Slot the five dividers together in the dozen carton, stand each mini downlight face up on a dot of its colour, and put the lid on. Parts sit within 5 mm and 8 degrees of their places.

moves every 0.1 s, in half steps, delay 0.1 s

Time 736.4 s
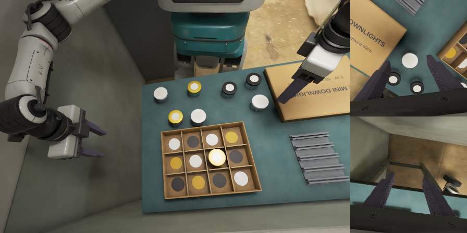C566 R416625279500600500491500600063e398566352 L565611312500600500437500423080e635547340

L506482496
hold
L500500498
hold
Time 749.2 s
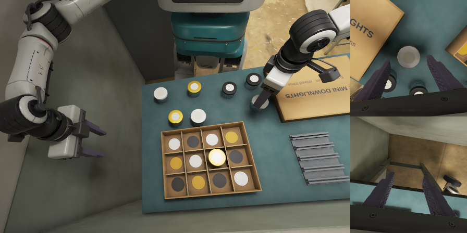C566 R416625279500600500491500600063e398566351 L555637319500600500436500423080e627550328

Le496496498
L500500500
hold
hold
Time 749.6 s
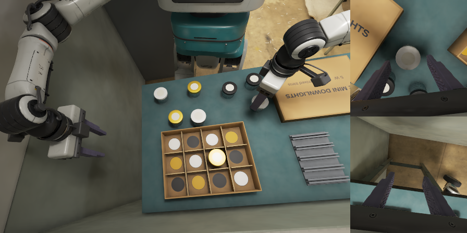C566 R416625279500600500491500600063e398566352 L555641320500600500436500423080e626550327

L504486496
L510468490
L518446484
L526430482
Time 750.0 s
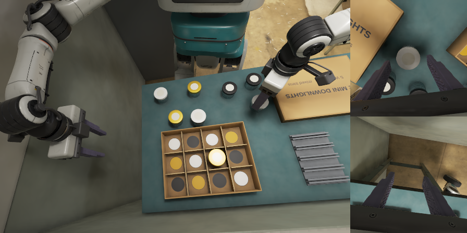C566 R416625279500600500491500600063e398566352 L556637319500600500436500423080e628550329

L530414475
L532406473
L528412476e512482526
L524424480
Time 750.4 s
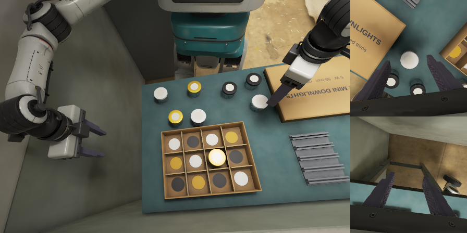C566 R416625279500600500491500600063e398566352 L562619314499600500436499423080e634549337

L520444484
L514464490
L506484496
L502494498
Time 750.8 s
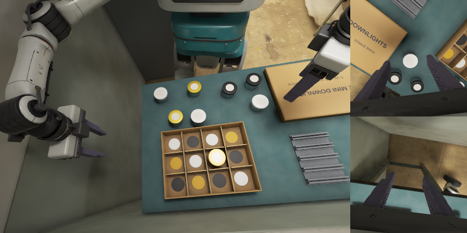C566 R416625279500600500491500600063e398566352 L566606310500600500436500423080e635546340

hold
hold
L492516504
L486534510
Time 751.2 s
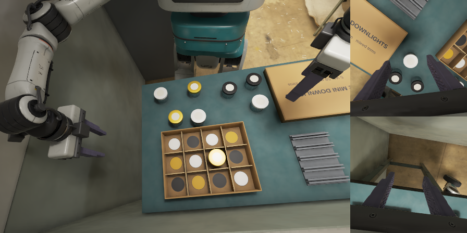C566 R416625279500600500491500600063e398566352 L566606310500600500436500423080e635546340

L478554518
L470570525
L466586529e480502472
L466592529
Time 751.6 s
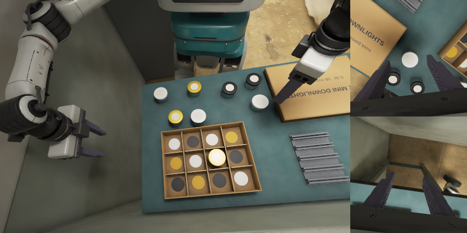C566 R416625279500600500491500600063e398566352 L562617314500600500436500423080e633547337

L472586524
L478574518
L486556510
L494538506
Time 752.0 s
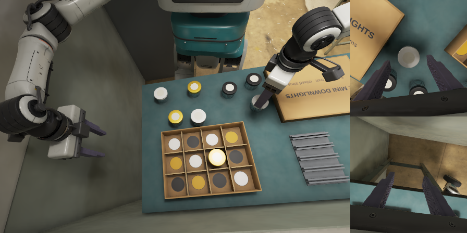C566 R416625279500600500491500600063e398566352 L556636319500600500436500423080e627549329

L498520502
hold
hold
hold
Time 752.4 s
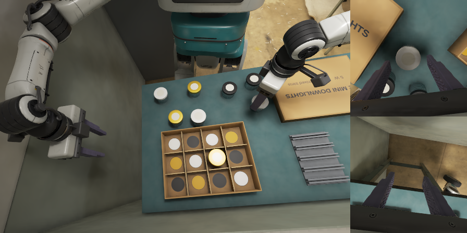C566 R416625279500600500491500600063e398566351 L555641320500600500436500423080e626551327

L506484496
L512466490e512484520
L518446484
L524430482
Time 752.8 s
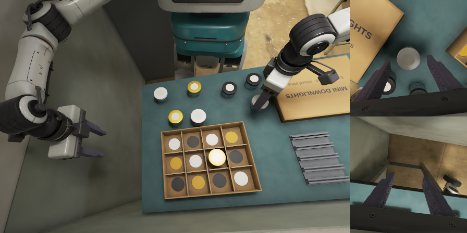C566 R416625279500600500491500600063e398566351 L557636318500600500436500423080e628550329

L530414477
L532406473
L530412475
L524426480
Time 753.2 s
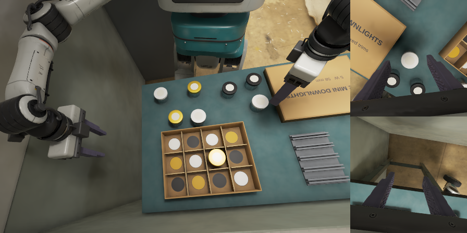C566 R416625279500600500491500600063e398566351 L563617313499600500436499423080e634548338

L518446484
L512464488e498484506
L506482494
L502494498
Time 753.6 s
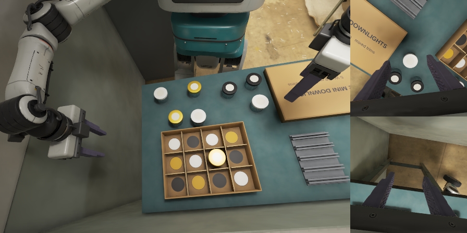C566 R416625279500600500491500600063e398566352 L566606310500600500436500423080e635546340

hold
hold
L494516506
L486534512
L478554518
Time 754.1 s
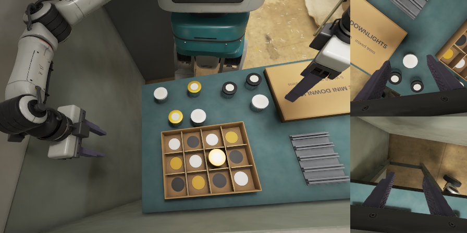C566 R416625279500600500491500600063e398566351 L566607311500600500436500423080e635546340

L472570524
L466584529
L464590529e473504462
L470586525e475506464
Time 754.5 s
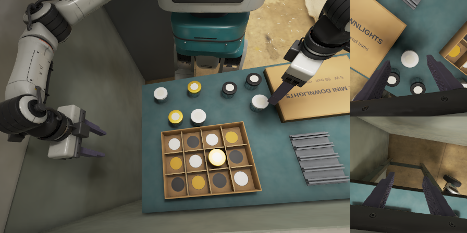C566 R416625279500600500491500600063e398566351 L560622316500600500436500423080e632547335

L480574518e473512468
L488556510
L494538504
L498520502
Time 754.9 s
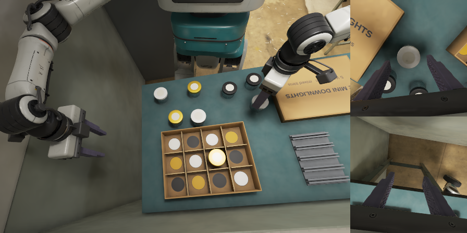C566 R416625279500600500491500600063e398566351 L555638320500600500436500423080e626549328

hold
hold
hold
L506484496
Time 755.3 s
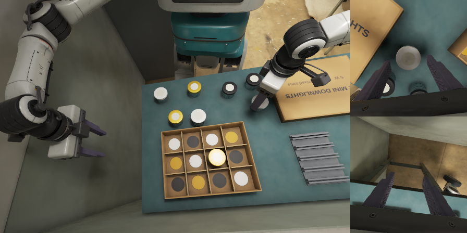C566 R416625279500600500491500600063e398566352 L555641320500600500436500423080e626550327

L512468490
L518446484
L524430480
L528414476
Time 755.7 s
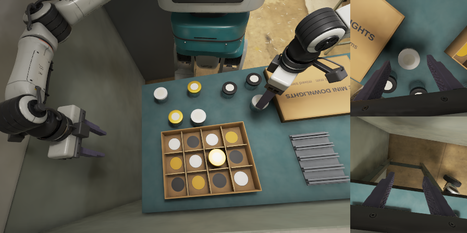C566 R416625279500600500491500600063e398566352 L558632317500600500436500423080e629549331

L532406473e519482536
L530412475
L526424480
L518444486
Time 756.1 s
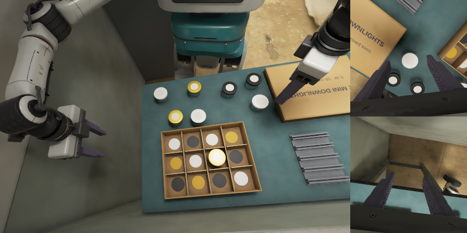C566 R416625279500600500491500600063e398566352 L564613312499600500436499423080e634547339

L512464490
L506482494
hold
hold
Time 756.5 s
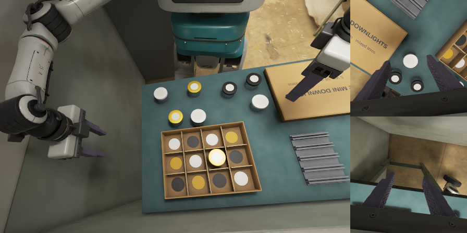C566 R416625279500600500491500600063e398566352 L566606310500600500436500423080e635546341

hold
hold
L494516506
L486534512
L478554518
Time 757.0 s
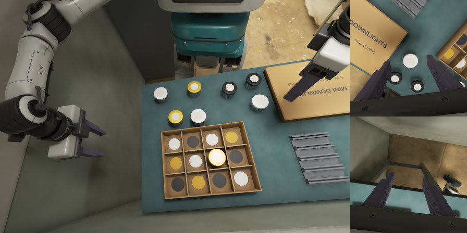C566 R416625279500600500491500600063e398566351 L565608311500600500436500423080e635546340

L470570523e484500478
L466584527e480498472
L464590529e473506462
L470586525e471516460
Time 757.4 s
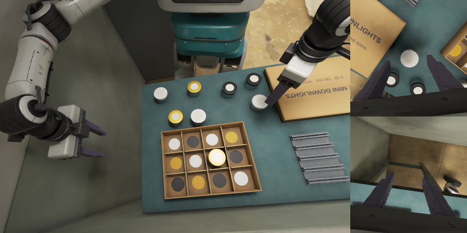C566 R416625279500600500491500600063e398566351 L559624316501600500436500423080e632546335

L480574518e475516468
L488556510e486516478
L494538504e492520486
L498520502e498516494
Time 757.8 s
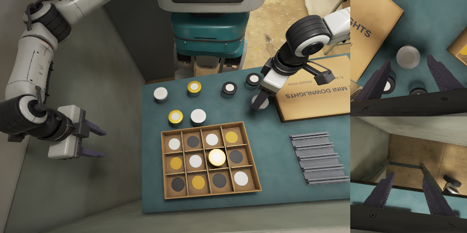C566 R416625279500600500491500600063e398566351 L555639320500600500436500423080e626549328

hold
hold
hold
L506484494
L512466490
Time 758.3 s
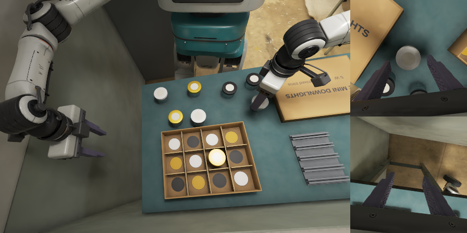C566 R416625279500600500491500600063e398566352 L555641320500600500436500423080e626551327

L518448486
L524430482
L530414475
L532406473
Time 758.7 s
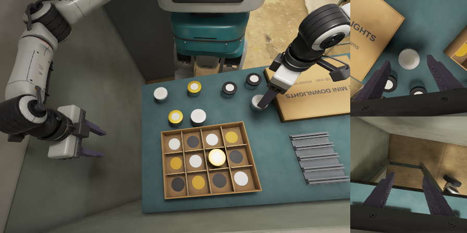C566 R416625279500600500491500600063e398566352 L559630317500600500436500423080e631550333

L530412475e510482526
L524424480
L518444484
L512464490
